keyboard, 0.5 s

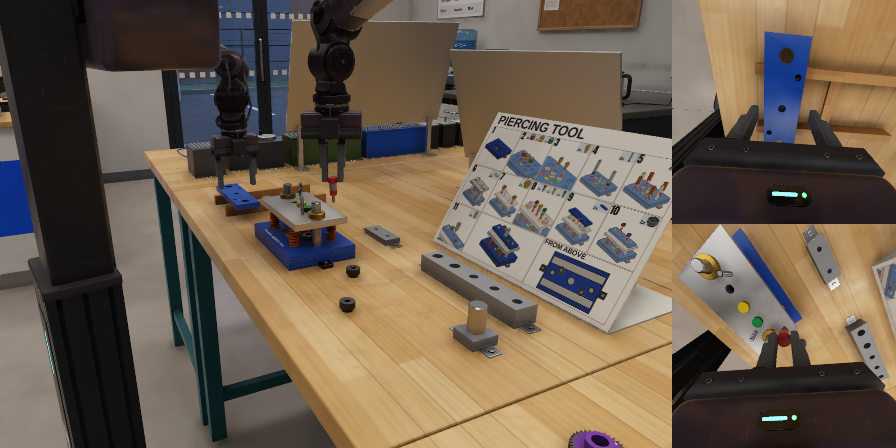R -7 239 976, 1 100 0, 100 -1 -9, 19. L -255 334 1298, 0 100 0, 90 0 44, 72. Base. Camera 403, 0 33 94, 100 1 0

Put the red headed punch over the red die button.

R> a74 f8 w71 q1 x12 L> w1
